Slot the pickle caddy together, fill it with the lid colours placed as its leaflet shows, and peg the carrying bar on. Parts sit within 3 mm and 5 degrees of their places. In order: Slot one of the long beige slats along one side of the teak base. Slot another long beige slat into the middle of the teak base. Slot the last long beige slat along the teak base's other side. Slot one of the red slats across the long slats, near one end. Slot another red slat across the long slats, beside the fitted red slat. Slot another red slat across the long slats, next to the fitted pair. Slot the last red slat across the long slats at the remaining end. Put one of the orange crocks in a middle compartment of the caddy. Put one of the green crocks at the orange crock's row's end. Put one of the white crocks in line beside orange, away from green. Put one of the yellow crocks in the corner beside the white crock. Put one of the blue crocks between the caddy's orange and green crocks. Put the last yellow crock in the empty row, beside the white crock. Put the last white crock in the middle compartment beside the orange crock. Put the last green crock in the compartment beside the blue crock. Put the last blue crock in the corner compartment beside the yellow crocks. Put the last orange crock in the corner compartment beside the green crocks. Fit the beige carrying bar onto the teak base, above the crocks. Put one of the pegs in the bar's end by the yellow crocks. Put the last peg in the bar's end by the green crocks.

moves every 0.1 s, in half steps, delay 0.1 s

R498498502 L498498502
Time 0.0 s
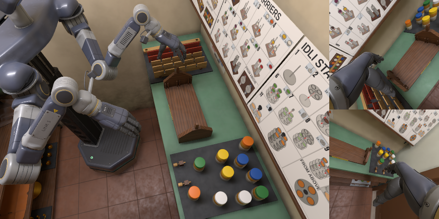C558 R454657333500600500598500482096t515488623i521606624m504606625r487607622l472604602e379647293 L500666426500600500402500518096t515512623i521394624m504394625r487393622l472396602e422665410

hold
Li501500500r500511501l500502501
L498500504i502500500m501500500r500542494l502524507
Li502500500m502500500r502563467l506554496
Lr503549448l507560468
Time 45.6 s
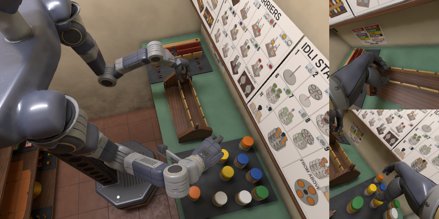C558 R532674313527593526568463564071t515504625i523590626m506590625r490540566l479539560e447680310 L515689416517596476432494427019t515471624i523436625m506436625r490460566l478461560e421680416

L489486578492466504500e517494521
L489494580496466502500
L489502582498466502500
L487510580502464504500
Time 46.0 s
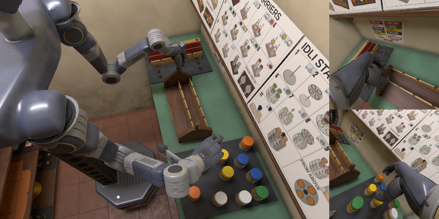C558 R532674313527593526568463564071t515504625i523590626m506590625r490540566l479539560e447680310 L514686433522594475453488413019t515471624i523436625m506436625r490460566l478461560e424679419

L487516580506464504500
L489524582508466504500
L489528582508466506500
L487530580508466506500
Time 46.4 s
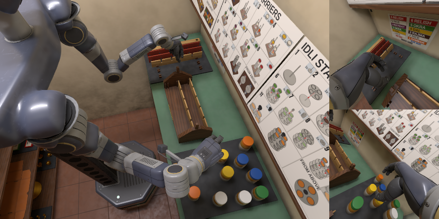C558 R532674313527593526568463564071t515504625i523590626m506590625r490540566l479539560e447680310 L512690452525596484478489403019t515471624i523436625m506436625r490460566l478461560e426679421

L487530580510466504500
L489534582510466504500
L489538580510468504500
L491550570508472504500
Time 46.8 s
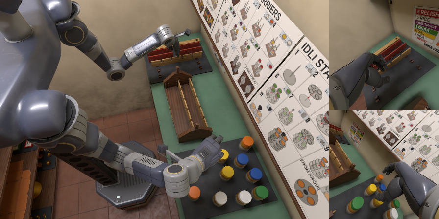C558 R532674313527593526568463564071t515504625i523590626m506590625r490540566l479539560e447680310 L509698470523597496504495400019t515471624i523436625m506436625r490460566l478461560e429677423

L494560558506480504500
L494558540504488502500
L495550522
L498528508
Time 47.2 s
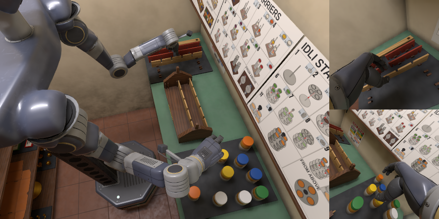C558 R532674313527593526568463564071t515504625i523590626m506590625r490540566l479539560e447680310 L508710484520598504520499402020t515471624i523436625m506436625r490460566l478461560e431676425

L498508500
hold
hold
L500508498
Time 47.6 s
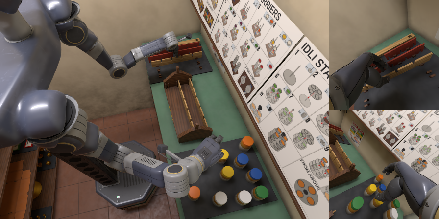C558 R532674313527593526568463564071t515504625i523590626m506590625r490540566l479539560e447680310 L508714485520598504521500402020t515471624i523436625m506436625r490460566l478461560e431676425

L500520496502498500500t500499500i500499500
L498528496t501495499i500501500m500502500l500500499
L498528498t500497500i500502500m500503500
L498522500t500496500i500504500m500504500
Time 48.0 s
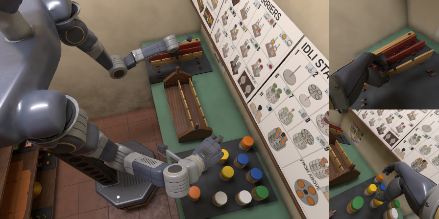C558 R532674313527593526568463564071t515504625i523590626m506590625r490540566l479539560e447680310 L509719484520598505522501402016t515468624i523436625m506437625r490460566l478461560e431676425

L498514500t500497500i500504500m500504500l501500500
L498508500t500496500i500504500m500504500
L498504500t500496500i500504500m500504500
Li500504500m500505500
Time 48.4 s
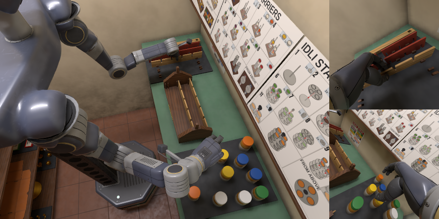C558 R532674313527593526568463564071t515504625i523590626m506590625r490540566l479539560e447680310 L509722484520598505522501402007t515464624i523441625m506442625r490460566l479461559e431677425

Lt500496500i500504500m500505500
Lt500501500i500504500m500499500
Li500505500
L498496500t500495499i500501500m500503499
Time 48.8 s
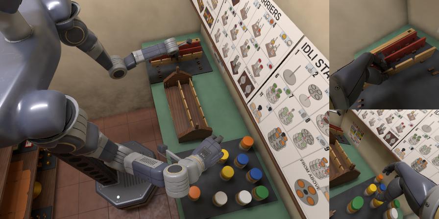C558 R532674313527593526568463564071t515504625i523590626m506590625r490540566l479539560e447680310 L509722484520598505522501402004t515464625i524445626m507444626r490460566l479461559e431677425

L498470500t501488497i499502499m499507498r500499498l500499499e500498510
L496440498500502498500t501483494i498504497m499508497r500500497l500500497
L494416496498506498500i498507497m499508497r500500497
L488404490494512498500m500509496r500500497l501500497
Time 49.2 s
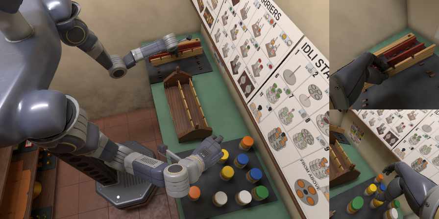C558 R532674313527593526568463564071t515504625i523590626m506590625r490540566l479539560e447680310 L508713484521598505520500402001t515461624i523444625m506445626r490460564l479461557e430677426

L481402483492520494500t501486495i499508497r500500497
L475408477490528492500r500500497l501499498
L473420469488532492500r500500497l500500498
L477430461490534494500
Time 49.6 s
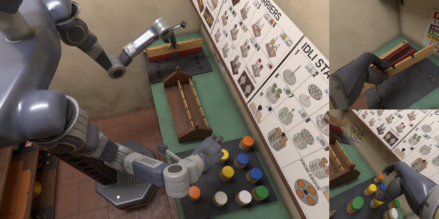C558 R532674313527593526568463564071t515504625i523590626m506590625r490540566l479539560e447680310 L504693480526597495503494400001t515462624i524445625m507446626r490460560l479460554e428677426

L480442449492534494500r500499497l500500498
L484450439494536494500
L491462428498536496500
L495474416500536498500r499499499l500499499
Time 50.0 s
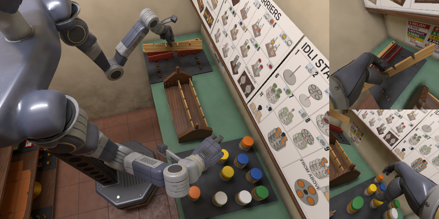C558 R532674313527593526568463564071t515504625i523590626m506590625r490540566l479539560e447680310 L501681468527595483477489403001t515462624i524445625m507446626r491459557l479460552e425678424

L500484404502536500500
L502492398504536500500
L504496396506536500500r500498499l500499499
L504496396506536500500
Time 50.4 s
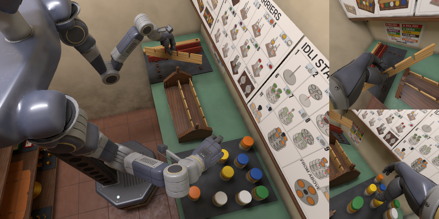C558 R532674313527593526568463564071t515504625i523590626m506590625r490540566l479539560e447680310 L501678446522595479451492413001t515462624i524445625m507446626r490458556l478459551e421680419

L504496396506536498500
L502496396506536498500
L502496396506536500500
L504496396504536500500
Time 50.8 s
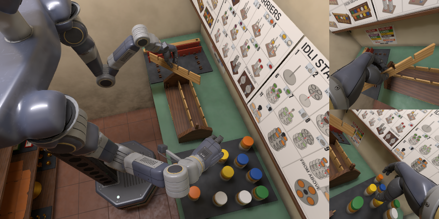C558 R532674313527593526568463564071t515504625i523590626m506590625r490540566l479539560e447680310 L502677423516596479429497430001t515462624i524445625m507446626r490457556l478458551e418681415

L504496398504536500500
L504496400506536500500e516496509
L502506408506532500500e510498506
L497520422504526498500e494502496
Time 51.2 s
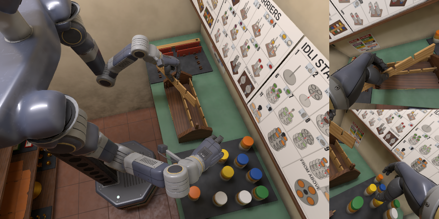C558 R532674313527593526568463564071t515504625i523590626m506590625r490540566l479539560e447680310 L503677400510598480413499451001t515462624i524445625m507446626r490457556l478458551e419681415

L490544448502518498500
L485562473500510500500
L484560489
L486548495
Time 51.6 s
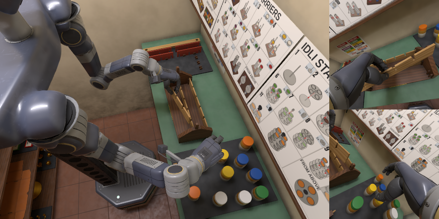C558 R532674313527593526568463564071t515504625i523590626m506590625r490540566l479539560e447680310 L501688390508598481408500462001t515462624i524445625m507446626r490457556l478458551e412682412

L492528500
hold
Lt502486495m498509495
hold
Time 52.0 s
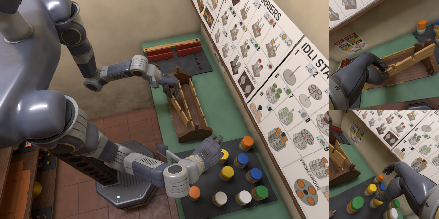C558 R532674313527593526568463564071t515504625i523590626m506590625r490540566l479539560e447680310 L500693390508598481408500462001t515462624i524445625m507446626r490457556l478458551e405682410

L498500502502500498500
L500510502510500496500
L500524502518502495500
L500536502
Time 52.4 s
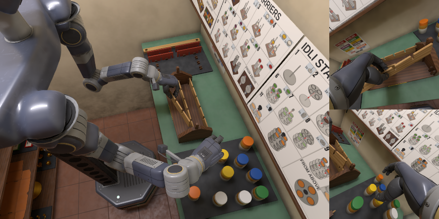C558 R532674313527593526568463564071t515504625i523590626m506590625r490540566l479539560e447680310 L500695390510598486408504462001t516462624i524445625m506446625r490457556l478458551e405682409

L498542500
L498536500502504500500
L498528502502512500500
L498522502500518500500
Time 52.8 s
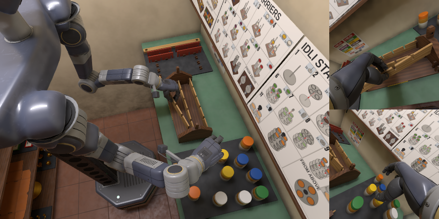C558 R532674313527593526568463564071t515504625i523590626m506590625r490540566l479539560e447680310 L501703390510599490406506465001t516462624i524445625m506446625r490457556l478458551e400681408

L500516500498522498500
L498510500498518498500t501486496
L498506502500512500500
L498502502500506500500
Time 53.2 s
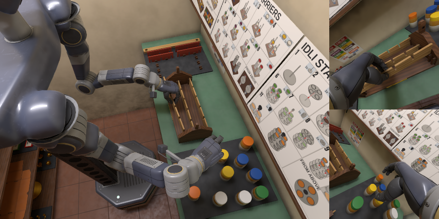C558 R532674313527593526568463564071t515504625i523590626m506590625r490540566l479539560e447680310 L501706391509599488403506479001t515462625i524445625m506446625r490457556l478458551e397681406

L498500500
hold
hold
hold
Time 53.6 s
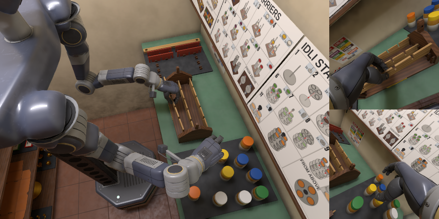C558 R532674313527593526568463564071t515504625i523590626m506590625r490540566l479539560e447680310 L501707391509599488402506480001t515462625i524445625m506446625r490457556l478458551e396681405

hold
L496500500t500486494m500508496
hold
hold
hold
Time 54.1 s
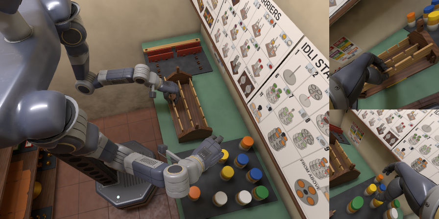C558 R532674313527593526568463564071t515504625i523590626m506590625r490540566l479539560e447680310 L500707390509599488402506480001t515462624i524445625m506446625r490457556l478458551e396681405

L500496502498506506500
L500494502494512510500
L500496502
L500502502498502502500
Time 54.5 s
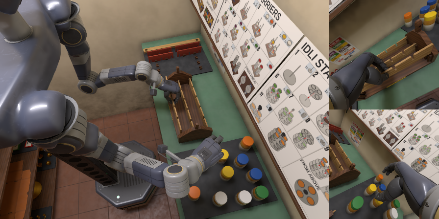C558 R532674313527593526568463564071t515504625i523590626m506590625r490540566l479539560e447680310 L501706391504599485401501485001t515462624i524446625m506446625r490457556l478458551e399681406

hold
hold
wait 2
L498500500
L498504500500498500500
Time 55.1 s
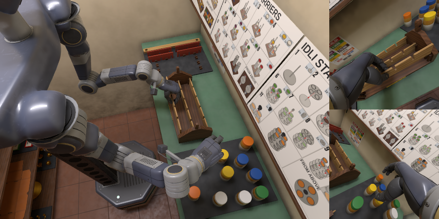C558 R532674313527593526568463564071t515504625i523590626m506590625r490540566l479539560e447680310 L501707391503599484401501485001t515462624i524446625m506446625r490457556l478458551e399681406

L496506500
L496508500
L498510500
L498510500
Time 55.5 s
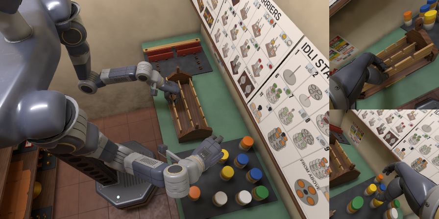C558 R532674313527593526568463564071t515504625i523590626m506590625r490540566l479539560e447680310 L501708391503599484401501484001t515462624i524446625m506446625r490457556l478458551e399681406

L498510500
L498510502500500498500
L498510502
L498510500
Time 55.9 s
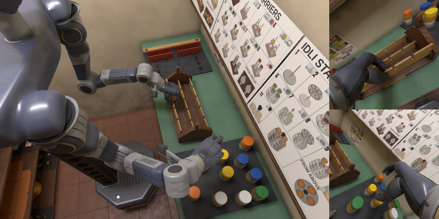C558 R532674313527593526568463564071t515504625i523590626m506590625r490540566l479539560e447680310 L501711391504599484401501484001t515462624i524445625m506446625r490457556l478458551e398681406

L498510500
L496510500
L498508500
L498508500
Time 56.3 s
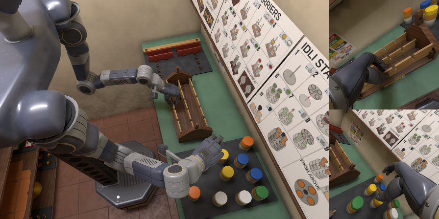C558 R532674313527593526568463564071t515504625i523590626m506590625r490540566l479539560e447680310 L501713391504599484401501484001t515462624i524445625m506446625r490457556l478458551e397681405

L498510500
L498510502
L498510502
L498510500
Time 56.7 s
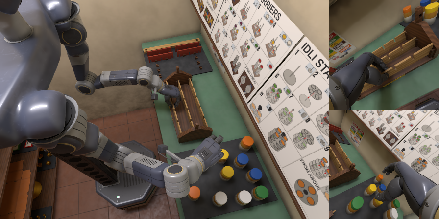C558 R532674313527593526568463564071t515504625i523590626m506590625r490540566l479539560e447680310 L501716391504599485401501485001t515462624i524445625m506446625r490457556l478458551e396681405

L498508500
L496508500
L496510500
L498510500
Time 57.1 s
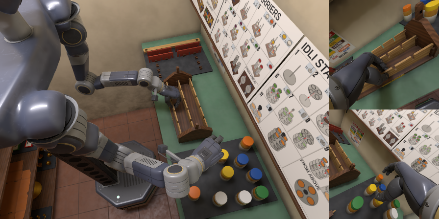C558 R532674313527593526568463564071t515504625i523590626m506590625r490540566l479539560e447680310 L501718391504599484401502484001t515462624i524445625m506446625r490457556l478458551e396681405

L498510502
hold
Lt500486496
hold
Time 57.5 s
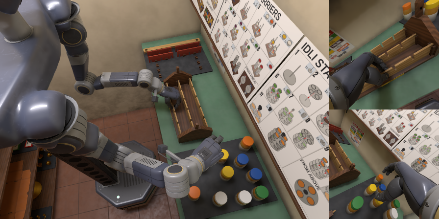C558 R532674313527593526568463564071t515504625i523590626m506590625r490540566l479539560e447680310 L501720391504599484401502484001t515462624i524446625m506446625r490457556l478458551e395680405

L498502500
Lt500490497i499505498m499506497
Lt500497499i500502499m500502499
Lt500501500i500499500m500499500
Lt500502500i500498500m500498500
Lt500503500i500497500m500497500
Lt500504500i500496500m500496500
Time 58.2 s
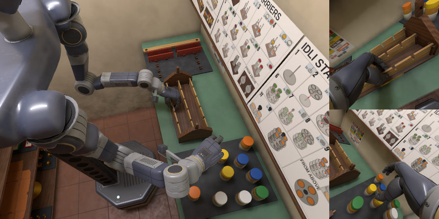C558 R532674313527593526568463564071t515504625i523590626m506590625r490540566l479539560e447680310 L501720391504599485401502484005t515464625i524444625m506445625r490457556l478458551e395680405

Lt500504499i500495500m500494500r500502504l500501504
Lm500495500l500501503
Lt500501500r500502507l501502505
Lr500500504l500500503
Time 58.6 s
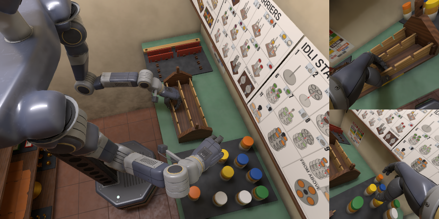C558 R532674313527593526568463564071t515504625i523590626m506590625r490540566l479539560e447680310 L501720391504599485401501484014t515468624i524439625m506439625r490459559l478459553e395680405

L498494500500498500500r500500504l500500503
L498470500500488500500l500500502
L498444502498478498500r500500502
L496426504498470498500l501500501
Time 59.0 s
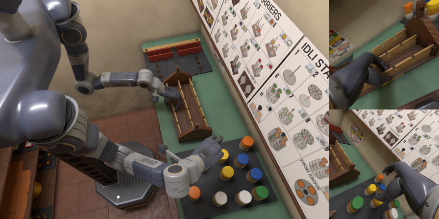C558 R532674313527593526568463564071t515504625i523590626m506590625r490540566l479539560e447680310 L501718391504599485402501481015t515469625i524438625m506438625r490459564l478460557e396681405

L494420508498466498500t500502500i500497500m500498500r500501501l501500501
L493424520494464498500r500501501
L489436532492464500500l500501501
L486448546490466500500
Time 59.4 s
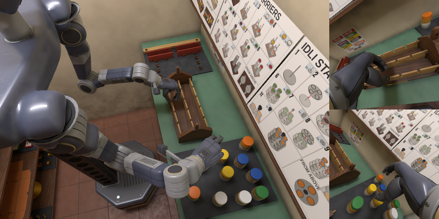C558 R532674313527593526568463564071t515504625i523590626m506590625r490540566l479539560e447680310 L500701393511598483410502457019t515470625i524436625m506436625r490460566l479460559e399681407

L482458559490466500500
L477466567488466500500
L477472571486466499500
L477476575486466499500
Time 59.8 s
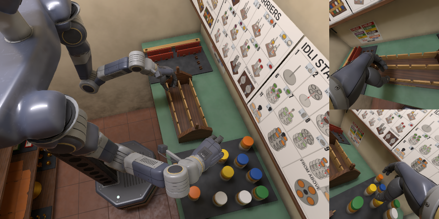C558 R532674313527593526568463564071t515504625i523590626m506590625r490540566l479539560e447680310 L497691405516596479424498435020t515470625i524435625m506436625r490460566l479461559e400681407

L477478575488468500500
L475482577490466500500
L475488583492464500500
L473496587494464500500
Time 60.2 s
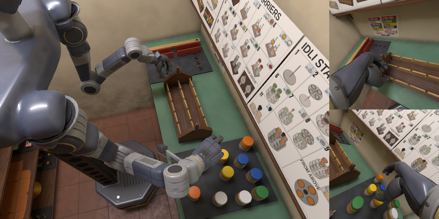C558 R532674313527593526568463564071t515504625i523590626m506590625r490540566l479539560e447680310 L492687421523594474444491418020t515470625i524435625m506436625r490460566l479461559e401681405

L472504591498466502500
L472514593502466502500
L470524595506466502500
L470530595508466502500
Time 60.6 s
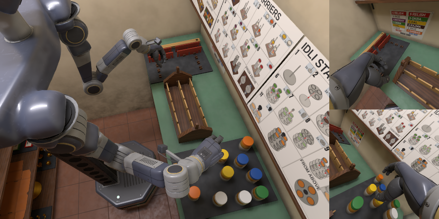C558 R532674313527593526568463564071t515504625i523590626m506590625r490540566l479539560e447680310 L487687442529593479468489406020t515470625i524435625m506436625r490460566l479461559e402681405

L470530595508466502500
L472528595508466504500
L472528593508466504500
L472532593510466502500
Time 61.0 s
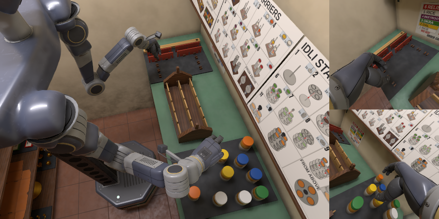C558 R532674313527593526568463564071t515504625i523590626m506590625r490540566l479539560e447680310 L481694463530595491493493400020t515470625i524435625m506436625r490460566l479461559e404682405

L472538591510468502500
L477548577508474502500
L482560559504482502500
L489560538502490500500
